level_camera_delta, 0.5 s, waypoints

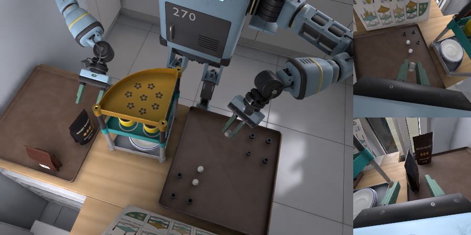R -291 931 552, -26 42 -87, -96 -1 28, 66. L 223 862 411, -47 77 -43, -68 0 74, 20. Base. Camera 1931, 4 88 47, 100 -5 0

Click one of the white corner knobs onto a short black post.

R500501500500500500500 L368358503499505500480 B500500500
